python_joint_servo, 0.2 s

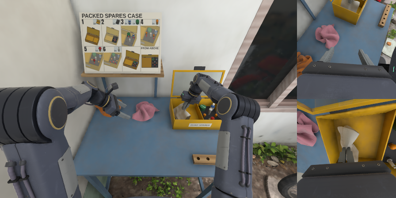R joints 3 55 -4 49 -3 75 -4, 640 -236 104, 1 24 -97, -1 -97 -24, 3. L joints -37 31 -51 96 50 62 -104, 514 122 206, 22 -60 -77, -94 -35 0, 79. Torso joints 476. Base. Head 0 41. Camera 58 0 697, 75 0 -66, 0 -100 0
right.servo_j([0.056, 0.955, -0.073, 0.864, -0.049, 1.306, -0.076])
right.gripper.move(0.003)
left.servo_j([-0.649, 0.535, -0.897, 1.684, 0.876, 1.079, -1.820])
left.gripper.move(0.079)
torso.move(0.476)
base.move(0.000, 0.000, 0.000)
head.move(0.001, 0.722)

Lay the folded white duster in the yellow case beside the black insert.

right.servo_j([0.073, 0.960, -0.073, 0.872, -0.049, 1.291, -0.090])
right.gripper.move(0.000)
